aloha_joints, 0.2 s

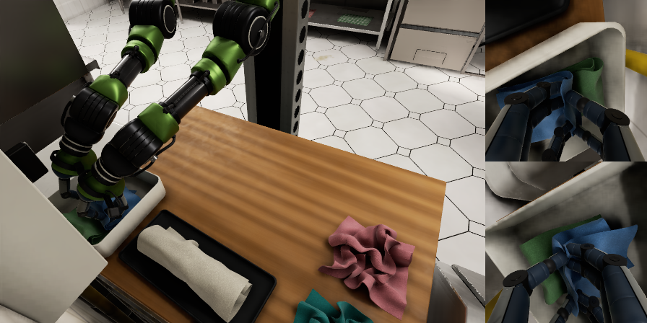R joints -17 46 40 -38 -49 -129, 794 -79 46, 16 -9 -98, -93 32 -18, 0, tips 0 -7 142, 12 8 144, -12 7 144. L joints -11 50 28 47 -31 133, 815 3 44, 19 -29 -94, 83 -46 31, 0, tips 0 7 142, 12 -10 145, -12 -7 145. Torso joints 686. Base. Camera 960 510 600, -57 -39 -72, -49 87 -7
[-0.189, 0.881, 0.492, 0.827, -0.550, 2.320, 0.00, 0.000, 0.007, 0.142, 0.012, -0.010, 0.145, -0.012, -0.007, 0.145, -0.293, 0.804, 0.704, -0.665, -0.861, -2.258, 0.00, 0.000, -0.007, 0.142, 0.012, 0.008, 0.144, -0.012, 0.007, 0.144, 0.686, 0.000, 0.000, 0.000]

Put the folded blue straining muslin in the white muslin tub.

[-0.184, 0.908, 0.439, 0.860, -0.533, 2.278, 0.00, 0.000, -0.001, 0.139, 0.012, -0.002, 0.142, -0.012, 0.000, 0.142, -0.288, 0.821, 0.667, -0.681, -0.849, -2.244, 0.00, 0.000, 0.001, 0.139, 0.012, 0.001, 0.142, -0.012, 0.001, 0.142, 0.686, 0.000, 0.000, 0.000]
